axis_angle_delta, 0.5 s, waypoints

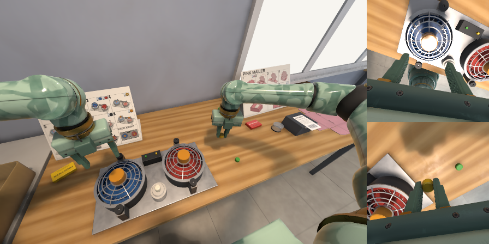R 455 -319 952, 0 0 -100, -40 -92 0, 21. L 428 128 1042, 0 0 -100, 16 -99 0, 70. Base. Camera 143 -28 1384, 70 -25 -67, -34 -94 0

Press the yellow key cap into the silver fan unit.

right position: 4.3 19.1 0.1; rotation: 0.08 0.01 -1.00 4.5; gripper: 0.0
left position: 0.0 0.0 0.0
base: 0.0 0.0 0.0
